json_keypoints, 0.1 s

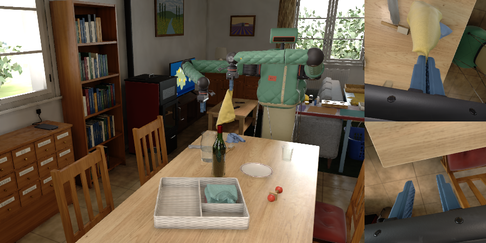R 579 -476 211, 0 0 -100, 100 3 0, 36. L 628 -251 401, 0 -1 -100, -100 0 0, 2. Base. Camera 2655 320 811, -87 -40 -30, -42 91 0
{"right": {"points": [578.3, -476.1, 330.9, 550.9, -476.5, 210.8, 606.5, -474.9, 211.0]}, "left": {"points": [628.0, -250.0, 520.9, 616.8, -250.6, 400.9, 638.9, -250.7, 400.9]}, "base": [0.0, 0.0, 0.000]}

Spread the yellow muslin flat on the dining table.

{"right": {"points": [576.9, -461.2, 329.1, 549.4, -461.5, 209.0, 605.0, -460.2, 209.1]}, "left": {"points": [624.7, -216.5, 529.6, 614.2, -216.8, 409.7, 634.2, -216.8, 409.6]}}
